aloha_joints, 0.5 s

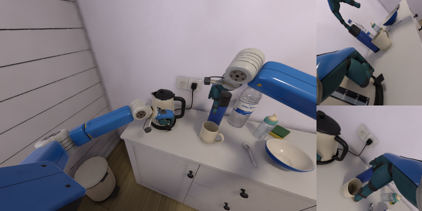R joints 80 56 -52 106 -116 91 -117, 602 -113 251, 0 0 -100, 100 0 0, 96, tips 15 -12 123, 21 106 124, 4 106 125. L joints 40 52 -38 112 63 -46 -4, 584 71 89, 28 -21 -94, -50 80 -33, 0, tips 21 -45 80, 17 -48 124, 6 -44 74. Torso joints 531. Camera 139 23 538, 78 21 -59, 25 -97 0
[0.701, 0.905, -0.671, 1.946, 1.107, -0.809, -0.071, 0.00, 0.021, -0.045, 0.080, 0.017, -0.048, 0.124, 0.006, -0.044, 0.074, 1.395, 0.974, -0.913, 1.856, -2.021, 1.584, -2.040, 1.00, 0.015, -0.012, 0.123, 0.021, 0.106, 0.124, 0.004, 0.106, 0.125, 0.531]

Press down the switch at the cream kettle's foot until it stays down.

[0.696, 0.909, -0.680, 1.910, 1.173, -0.771, -0.170, 0.00, 0.022, -0.045, 0.081, 0.017, -0.048, 0.125, 0.007, -0.043, 0.074, 1.395, 0.974, -0.913, 1.856, -2.021, 1.584, -2.040, 1.00, 0.015, -0.012, 0.123, 0.021, 0.106, 0.124, 0.004, 0.106, 0.125, 0.531]
